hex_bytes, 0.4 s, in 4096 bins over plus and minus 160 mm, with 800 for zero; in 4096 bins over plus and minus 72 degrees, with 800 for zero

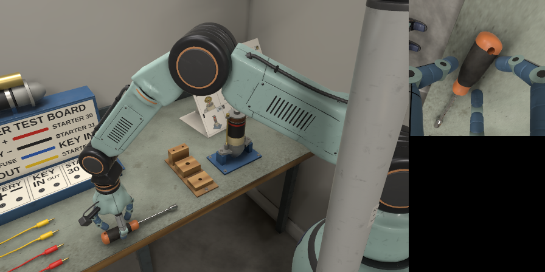R -241 710 559, 0 100 0, -53 0 85, 54, tips 0 -35 147, 30 17 146, -30 18 147. Base. Camera 744, 0 59 81, 100 1 0

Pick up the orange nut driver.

8027FF8938008008009FE800800800800800800800800800800800800
